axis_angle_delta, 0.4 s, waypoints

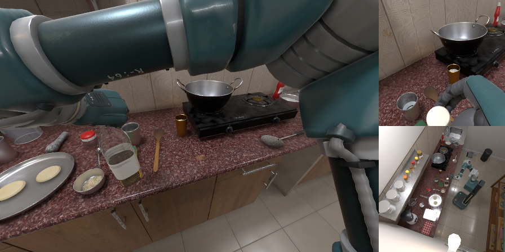R 405 232 1126, 41 51 -76, 77 -64 -1, 27, tips 15 24 124, 24 67 125, 6 66 125, -10 43 56, -22 42 51. Base. Head 2 35. Camera 141 5 1295, 82 3 -58, 4 -100 0

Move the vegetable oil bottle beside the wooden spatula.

position: -0.1 -0.1 -1.8; rotation: 0.72 -0.09 0.69 0.2; gripper: 1.3; thumb: 0.4 3.3 -1.2; index: -0.3 -1.9 -0.6; middle: -0.1 -1.5 -0.6; ring: 0.0 0.0 0.0; little: 0.1 -0.1 0.1
base: 0.0 0.0 0.0
head: -0.6 0.0
